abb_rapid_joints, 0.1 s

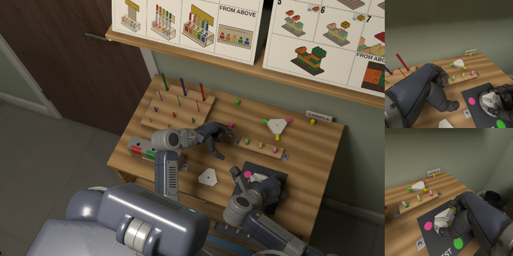R joints 40 36 -107 109 -14 -93 135, 449 -63 53, 45 35 -82, 61 -79 -1, 39, tips 15 8 125, 15 81 126, 6 44 71, -10 41 62, -21 40 56. L joints -50 25 62 104 16 -84 -1, 506 76 111, 0 -58 -82, -100 0 0, 47, tips 15 -4 124, 15 -89 125, 6 -44 75, -10 -40 66, -21 -39 60. Torso joints 610. Base. Camera -105 -265 1445, 41 30 -86, 38 -91 -14
T_ROB_R: MoveAbsJ [40.2,36.2,-107.1,108.7,-14.3,-93.1,134.8], vmax, fine, tool0;
T_ROB_R: g_MoveTo 39.1;
T_ROB_R: Set_thumb [15.3,8.0,124.7];
T_ROB_R: Set_index [14.8,80.6,125.7];
T_ROB_R: Set_middle [6.1,43.6,70.6];
T_ROB_R: Set_ring [-9.6,40.8,62.5];
T_ROB_R: Set_little [-21.3,39.7,56.4];
T_ROB_L: MoveAbsJ [-49.7,24.8,61.9,103.6,16.2,-83.8,-1.5], vmax, fine, tool0;
T_ROB_L: g_MoveTo 46.8;
T_ROB_L: Set_thumb [15.0,-4.5,124.0];
T_ROB_L: Set_index [14.6,-88.8,125.1];
T_ROB_L: Set_middle [6.1,-43.6,74.5];
T_ROB_L: Set_ring [-10.0,-39.8,66.3];
T_ROB_L: Set_little [-20.8,-39.0,59.7];
Set_torso [610.1];
Set_base [0.0,0.0,0.0];

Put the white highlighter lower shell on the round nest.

T_ROB_R: MoveAbsJ [39.5,35.7,-106.7,107.4,-14.4,-93.0,134.9], vmax, fine, tool0;
T_ROB_R: g_MoveTo 35.8;
T_ROB_R: Set_thumb [15.6,10.7,124.7];
T_ROB_R: Set_index [14.9,77.5,125.6];
T_ROB_R: Set_middle [6.0,43.6,70.5];
T_ROB_R: Set_ring [-9.7,41.0,62.4];
T_ROB_R: Set_little [-20.6,40.0,57.1];
T_ROB_L: g_MoveTo 46.5;
T_ROB_L: Set_thumb [14.4,-5.0,124.7];
T_ROB_L: Set_middle [6.1,-43.6,74.6];
T_ROB_L: Set_ring [-10.1,-39.7,66.2];
T_ROB_L: Set_little [-20.8,-38.5,59.4];
